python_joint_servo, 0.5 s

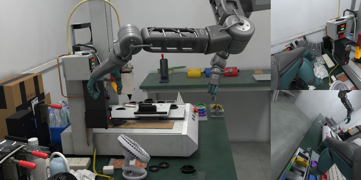R joints 44 57 -113 90 -36 23 39, 252 -232 104, 14 15 -98, -33 94 9, 37, tips 15 11 125, 15 83 126, 6 43 74, -10 40 66. L joints -40 30 63 94 78 -66 -17, 230 690 367, 16 -29 -94, -88 -48 0, 60, tips 15 -9 125, 21 -84 125, 5 -84 125, -13 -85 122. Torso joints 621. Base. Camera -503 1477 629, 60 -77 -24, -80 -60 -7
right.servo_j([0.763, 0.992, -1.965, 1.567, -0.625, 0.405, 0.684])
right.gripper.move(0.037)
right.move_thumb(0.015, 0.011, 0.125)
right.move_index(0.015, 0.083, 0.126)
right.move_middle(0.006, 0.043, 0.074)
right.move_ring(-0.010, 0.040, 0.066)
left.servo_j([-0.695, 0.527, 1.102, 1.645, 1.354, -1.158, -0.300])
left.gripper.move(0.060)
left.move_thumb(0.015, -0.009, 0.125)
left.move_index(0.021, -0.084, 0.125)
left.move_middle(0.005, -0.084, 0.125)
left.move_ring(-0.013, -0.085, 0.122)
torso.move(0.621)
base.move(0.000, 0.000, 0.000)

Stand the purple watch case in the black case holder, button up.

right.servo_j([0.751, 1.002, -1.936, 1.599, -0.471, 0.303, 0.886])
right.gripper.move(0.040)
right.move_thumb(0.015, 0.009, 0.125)
right.move_index(0.015, 0.085, 0.126)
